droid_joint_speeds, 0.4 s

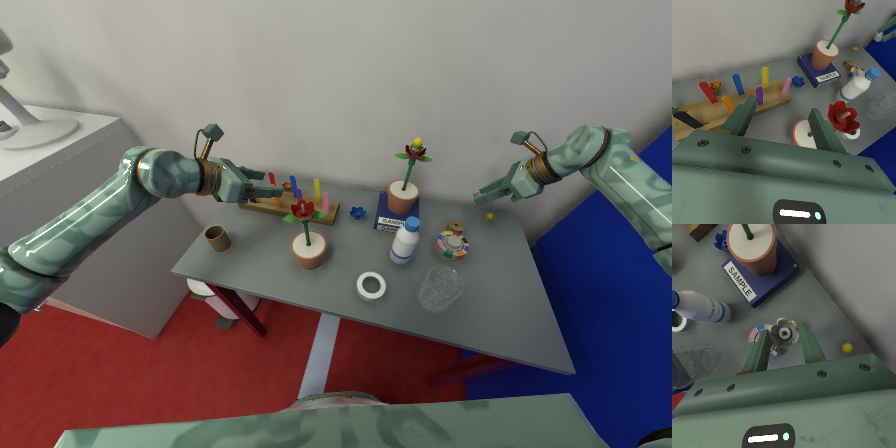R joints 49 59 -33 78 -121 90 -70, 553 -421 177, 35 37 -86, 74 -68 1, 38. L joints 53 47 -48 107 -124 58 -22, 556 133 241, 51 -65 -56, -79 -62 0, 73. Torso joints 373. Base. Camera 131 -5 584, 65 -4 -76, -6 -100 0

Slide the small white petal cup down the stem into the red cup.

[0.19, -0.05, -0.05, 0.57, -0.15, 0.34, 0.31, 0.65, 0.00, 0.00, 0.00, 0.00, 0.00, 0.00, 0.00, 0.34, -0.002, 0.000, 0.000, 0.000]
